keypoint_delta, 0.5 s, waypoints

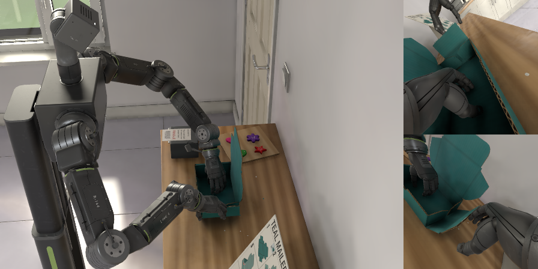R 1 1293 1271, 1 99 17, 93 -7 37, 54, tips 13 6 104, 18 73 105, 4 73 105, -10 73 102, -23 75 92. L 10 1382 1501, -1 100 0, -27 0 96, 40, tips 12 -12 105, 18 -64 105, 4 -65 105, -11 -66 102, -23 -68 92. Base. Camera 1397, -1 60 80, 100 2 0

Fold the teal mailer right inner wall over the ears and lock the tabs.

R495499521502502484503499504t500500500i500500500m500500500r500500500l500500500 L499513501497499504500499496t501496500i500494501m500497502r500500501l500499500
